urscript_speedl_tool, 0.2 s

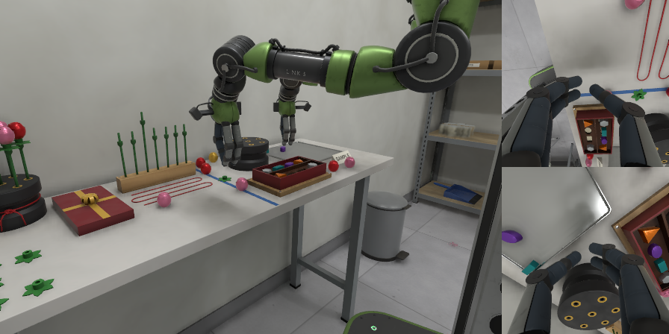R 123 251 1075, 2 100 -6, 16 -6 -99, 12, tips 0 -15 145, 12 14 147, -12 14 147. L -60 212 722, 2 100 -3, -50 4 87, 11, tips 0 15 145, 12 -13 146, -12 -14 147. Base. Camera 334, 0 31 95, 100 1 0

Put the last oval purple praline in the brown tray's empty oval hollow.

speedl(in_tool([0.028, -0.235, -0.010, 0.03, -0.04, 0.72]), a=5) # right
rq_move(230) # right
set_thumb([0.000, 0.000, 0.000]) # right
set_index([0.000, 0.000, 0.000]) # right
set_middle([0.000, 0.000, 0.000]) # right
speedl(in_tool([0.000, 0.000, 0.000, 0.00, 0.00, 0.00]), a=5) # left
rq_move(232) # left
set_thumb([0.000, 0.000, 0.000]) # left
set_index([0.000, 0.000, 0.000]) # left
set_middle([0.000, 0.000, 0.000]) # left
set_base([0.000, 0.000, 0.00])
